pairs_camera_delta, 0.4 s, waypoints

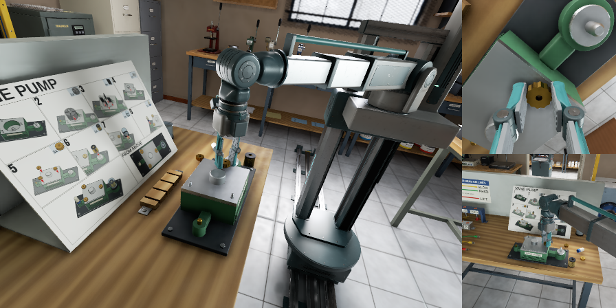R -14 17 596, -12 85 51, 87 -15 46, 25. Base. Camera 411, 12 -85 -51

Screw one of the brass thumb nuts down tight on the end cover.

position x=-1 y=-1 z=+1 rotation rx=-4.2 ry=+32.9 rz=+19.7 grip=-25 | base forward=+0 left=+0 turn_left=+0.0
